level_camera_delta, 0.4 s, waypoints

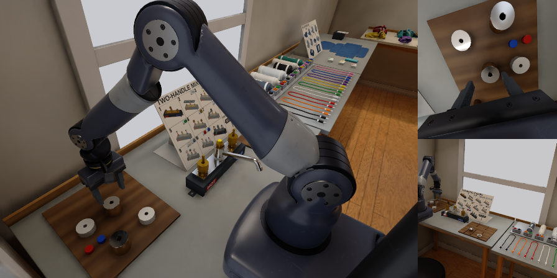R -278 558 448, 0 100 0, -59 0 -81, 64. Base. Camera 655, 2 61 79, 100 -3 0

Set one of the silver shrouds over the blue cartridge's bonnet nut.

R492516495500500501500 B500500500
